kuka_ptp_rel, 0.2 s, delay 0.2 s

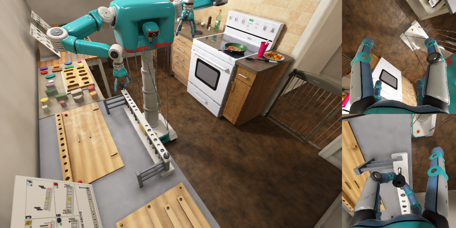R joints 43 75 -58 128 -107 81 -156, 332 -324 193, 0 -1 -100, 79 61 -1, 20, tips 0 -17 122, 84 0 118, 0 17 122, -76 0 122. L joints 97 57 -63 122 -67 96 -2, 330 151 446, 0 0 -100, 0 -100 0, 126, tips 0 73 123, 73 0 123, 0 -73 123, -73 0 123. Torso joints 665. Base. Camera 1220 -517 764, -61 39 -69, 52 85 3

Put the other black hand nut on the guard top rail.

R: PTP_REL {A1 -0.36, A2 -0.45, A3 -0.39, A4 -0.07, A5 -0.79, A6 -0.21, A7 0.30}
R: GRIP(5.8)
